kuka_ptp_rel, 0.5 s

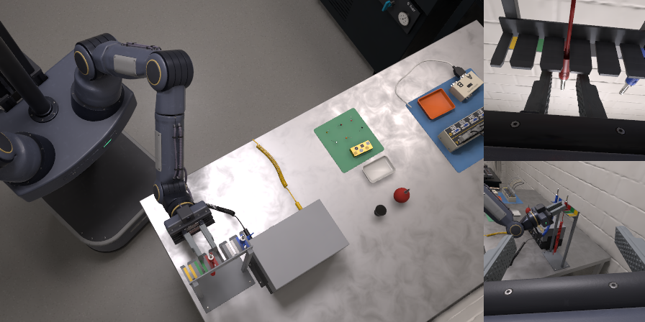R joints 19 -32 -29 112 58 85 64, 278 -326 488, 77 64 -7, 62 -72 30, 110. L joints -8 55 14 93 -13 -74 -25, 675 -10 346, 85 -28 44, 31 95 0, 26. Torso joints 529. Base. Camera 824 -125 1444, -20 29 -94, 75 66 4

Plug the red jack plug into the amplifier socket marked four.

R: PTP_REL {A1 0.01, A2 -0.05, A3 -0.02, A4 0.01, A5 -0.02, A6 0.03, A7 0.01}
L: PTP_REL {A1 -0.66, A2 1.24, A3 0.02, A4 -4.64, A5 0.09, A6 3.29, A7 0.39}
